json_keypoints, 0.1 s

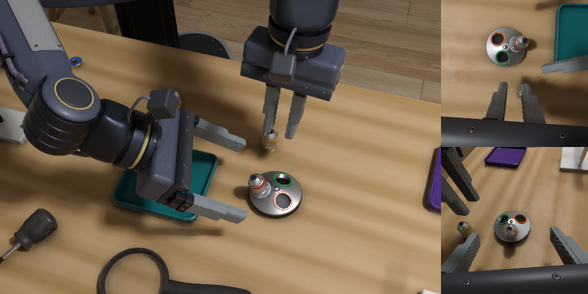R 741 -16 858, 26 78 -57, 95 -32 0, 96. L 696 63 877, 14 -17 -98, -65 -76 4, 19. Camera 1092 -118 1418, -58 14 -80, 31 95 -5
{"right": {"points": [709.2, -109.5, 926.3, 686.1, 2.4, 857.7, 795.9, -35.3, 857.4]}, "left": {"points": [679.9, 83.1, 994.3, 683.4, 48.2, 877.9, 708.8, 77.6, 876.4]}}

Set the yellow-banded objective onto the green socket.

{"right": {"points": [709.4, -109.7, 926.1, 686.4, 2.2, 857.5, 796.1, -35.5, 857.1]}, "left": {"points": [669.3, 63.8, 987.6, 651.8, 35.6, 868.0, 693.4, 84.2, 867.5]}}
